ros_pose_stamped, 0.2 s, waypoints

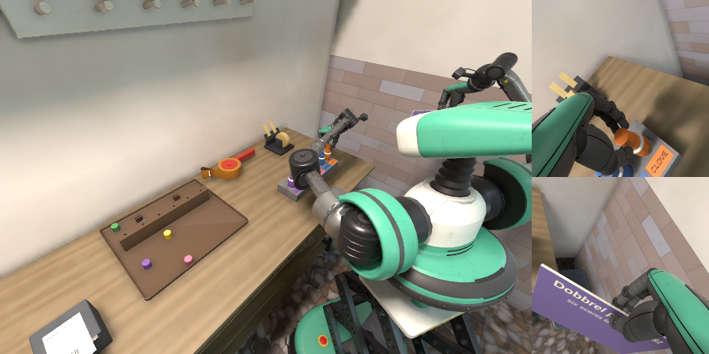R 395 -394 342, 0 0 -100, 94 -33 0, 0, tips 16 38 124, 25 51 126, 5 52 125, -10 43 56, -22 42 51. L 634 -86 119, 2 -5 -100, -100 -6 -2, 22, tips 14 -27 124, 24 -65 125, 6 -64 124, -10 -43 56, -22 -42 51. Base. Camera -177 538 717, 72 -27 -63, -34 -94 2
right_pose: {position: {x: 0.3948, y: -0.3944, z: 0.3425}, orientation: {x: 0.817, y: 0.577, z: 0.000, w: 0.001}}
right_gripper: {position: 0.0000}
right_thumb: {thumb_x: 0.0156, thumb_y: 0.0384, thumb_z: 0.1243}
right_index: {index_x: 0.0246, index_y: 0.0510, index_z: 0.1256}
right_middle: {middle_x: 0.0054, middle_y: 0.0521, middle_z: 0.1252}
right_ring: {ring_x: -0.0101, ring_y: 0.0431, ring_z: 0.0559}
right_little: {little_x: -0.0218, little_y: 0.0416, little_z: 0.0508}
left_pose: {position: {x: 0.6339, y: -0.0860, z: 0.1190}, orientation: {x: 0.729, y: -0.684, z: 0.024, w: 0.011}}
left_gripper: {position: 0.0224}
left_thumb: {thumb_x: 0.0142, thumb_y: -0.0270, thumb_z: 0.1241}
left_index: {index_x: 0.0237, index_y: -0.0646, index_z: 0.1250}
left_middle: {middle_x: 0.0063, middle_y: -0.0642, middle_z: 0.1244}
left_ring: {ring_x: -0.0100, ring_y: -0.0432, ring_z: 0.0555}
left_little: {little_x: -0.0219, little_y: -0.0419, little_z: 0.0507}
base: {forward: 0.0000, left: 0.0000, turn_left: 0.000}

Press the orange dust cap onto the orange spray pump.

right_pose: {position: {x: 0.3949, y: -0.3942, z: 0.3426}, orientation: {x: 0.817, y: 0.577, z: 0.000, w: 0.001}}
right_thumb: {thumb_x: 0.0187, thumb_y: 0.0585, thumb_z: 0.1163}
right_index: {index_x: 0.0209, index_y: 0.0397, index_z: 0.1205}
right_middle: {middle_x: 0.0050, middle_y: 0.0439, middle_z: 0.1210}
right_ring: {ring_x: -0.0104, ring_y: 0.0425, ring_z: 0.0562}
right_little: {little_x: -0.0215, little_y: 0.0416, little_z: 0.0508}
left_pose: {position: {x: 0.6348, y: -0.0792, z: 0.1375}, orientation: {x: 0.730, y: -0.683, z: 0.025, w: 0.011}}
left_gripper: {position: 0.0359}
left_thumb: {thumb_x: 0.0147, thumb_y: -0.0200, thumb_z: 0.1241}
left_index: {index_x: 0.0237, index_y: -0.0726, index_z: 0.1250}
left_middle: {middle_x: 0.0063, middle_y: -0.0727, middle_z: 0.1244}
left_ring: {ring_x: -0.0100, ring_y: -0.0417, ring_z: 0.0595}
left_little: {little_x: -0.0214, little_y: -0.0404, little_z: 0.0537}
base: {forward: 0.0000, left: -0.0002, turn_left: 0.000}
